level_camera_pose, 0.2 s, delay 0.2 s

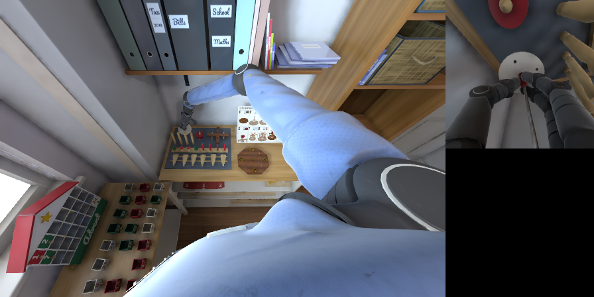R -308 868 876, -32 91 26, -48 8 -87, 0, tips 0 -9 176, 15 12 178, -15 12 178. Base. Head -23 53. Camera 980, 0 80 60, 100 0 0
R423717469468591526452508413000t500500500i500500500m500500500 B500500500 E500500

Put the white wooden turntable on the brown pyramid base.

R440704461462580546452526416000t500506498i500496498m500496499 E501500
